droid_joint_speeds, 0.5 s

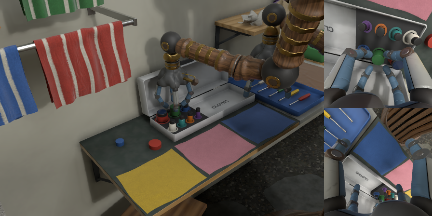R joints -20 -9 -8 124 -1 -115 -63, 402 -65 950, 0 0 -100, 0 100 0, 195, tips 0 -110 179, 109 0 179, 0 109 179, -109 0 179. L joints -51 21 66 90 -14 -96 -48, 638 216 868, 5 -7 -100, -84 53 -8, 52, tips 0 36 178, 36 0 178, 0 -36 178, -35 0 179. Torso joints 567. Base. Camera -261 929 1541, 70 -50 -52, -60 -80 -5

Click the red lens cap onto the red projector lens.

[0.00, 0.00, 0.00, 0.00, 0.00, 0.00, 0.00, 0.00, 0.000, 0.000, 0.000, 0.000, 0.000, 0.000, 0.000, 0.000, 0.000, 0.000, 0.000, 0.000, -0.07, -0.12, 0.08, 0.24, 0.09, -0.16, -0.07, 0.71, 0.000, 0.000, 0.000, 0.000, 0.000, 0.000, 0.000, 0.000, 0.000, 0.000, 0.000, 0.000, 0.001, 0.000, 0.000, 0.000]
